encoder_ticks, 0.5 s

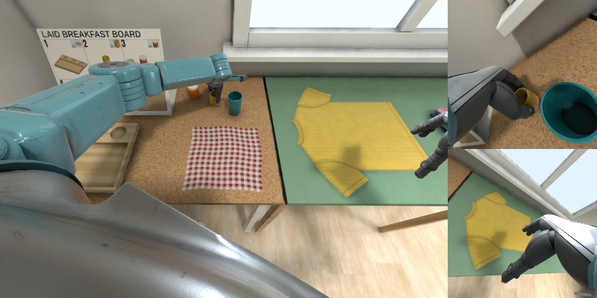R joints 55 45 -36 120 43 -98 46, 502 -239 241, 0 0 -100, 100 0 0, 96, tips 15 -12 123, 21 106 124, 4 106 125. L joints 70 32 -79 60 34 -69 85, 636 345 43, 0 0 -100, -69 -72 0, 36, tips 15 -19 124, 21 -71 125, 4 -71 125. Torso joints 329. Base. Head 28 57. Camera 122 32 571, 48 25 -84, 47 -88 0
2670,2559,1640,3418,2539,932,2574,96,15,-12,123,21,106,124,4,106,125,2842,2416,1151,2728,2436,1258,3021,36,15,-19,124,21,-71,125,4,-71,125,329,0,0,2048,2366,2701

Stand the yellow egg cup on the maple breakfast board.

2669,2559,1640,3417,2538,933,2574,96,15,-12,123,21,106,124,4,106,125,2812,2638,1137,3064,2437,1163,3136,21,17,-44,118,20,-55,121,4,-62,123,330,0,0,2048,2366,2701
